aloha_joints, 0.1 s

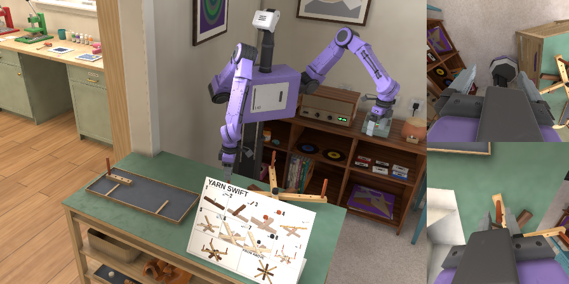R joints 148 -10 -17 123 43 -38 91, 414 -316 150, 0 0 -100, -87 50 0, 32. L joints 167 24 -8 104 -4 -71 38, 465 390 302, 0 0 -100, 34 -94 0, 94. Torso joints 805. Base. Camera 1639 -831 1075, -82 29 -50, 32 95 3
[2.910, 0.416, -0.143, 1.809, -0.072, -1.247, 0.659, 1.00, 2.581, -0.178, -0.296, 2.143, 0.758, -0.661, 1.583, 0.34, 0.805, 0.000, 0.000, 0.000]

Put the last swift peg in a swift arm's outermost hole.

[2.910, 0.414, -0.141, 1.810, -0.071, -1.247, 0.661, 1.00, 2.644, -0.156, -0.443, 2.177, 0.694, -0.736, 1.547, 0.34, 0.805, 0.000, 0.000, 0.000]
